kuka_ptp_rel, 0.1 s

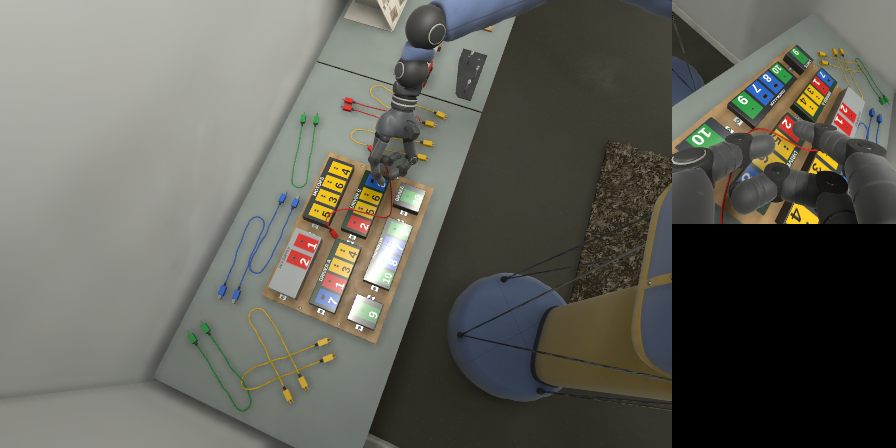R joints 57 47 -69 102 -62 9 98, 708 -90 1044, -7 67 -74, 79 49 37, 0, tips 0 -21 167, 15 18 178, -15 -26 119. Torso joints 939. Base. Camera 608 364 2005, 17 -27 -95, -92 -39 -5

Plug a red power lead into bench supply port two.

PTP_REL {A1 0.79, A2 1.18, A3 -1.31, A4 2.12, A5 1.17, A6 -5.23, A7 -2.02}
